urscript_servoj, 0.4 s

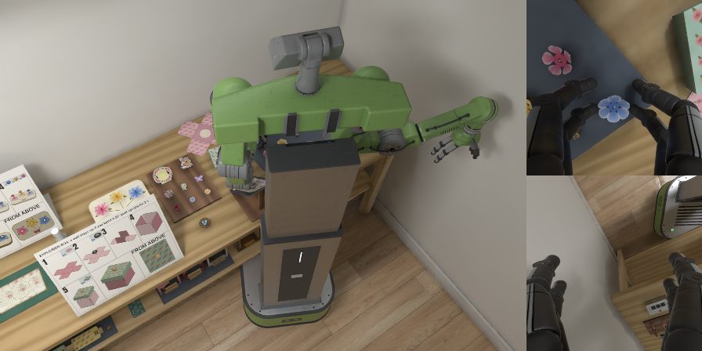R joints 90 -17 94 41 106 164 -74, 79 -610 252, 0 0 -100, 0 100 0, 126, tips 18 -74 147, 18 74 147, -18 74 147, -18 -74 147. L joints -15 -17 23 100 129 135 42, 379 116 31, 0 0 -100, 22 98 0, 40, tips 18 28 146, 18 -28 146, -18 -28 146, -18 28 147. Torso joints 770. Base. Camera -792 218 1602, 54 -7 -84, -12 -99 0
servoj([1.5766, -0.2897, 1.6335, 0.7204, 1.8546, 2.8542, -1.2942]) # right
rq_move(0) # right
set_thumb([0.018, -0.074, 0.147]) # right
set_index([0.018, 0.074, 0.147]) # right
set_middle([-0.018, 0.074, 0.147]) # right
set_ring([-0.018, -0.074, 0.147]) # right
servoj([-0.2635, -0.2885, 0.4015, 1.7431, 2.2600, 2.3613, 0.7286]) # left
rq_move(173) # left
set_thumb([0.018, 0.028, 0.146]) # left
set_index([0.018, -0.028, 0.146]) # left
set_middle([-0.018, -0.028, 0.146]) # left
set_ring([-0.018, 0.028, 0.147]) # left
set_torso([0.770])
set_base([0.000, 0.000, 0.0000])

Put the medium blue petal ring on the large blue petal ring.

servoj([-0.2630, -0.2894, 0.4070, 1.7433, 2.2541, 2.3702, 0.7218]) # left
rq_move(178) # left
set_thumb([0.018, 0.027, 0.146]) # left
set_index([0.018, -0.027, 0.147]) # left
set_middle([-0.018, -0.026, 0.146]) # left
set_ring([-0.018, 0.026, 0.147]) # left
set_base([0.000, 0.000, -0.0002])
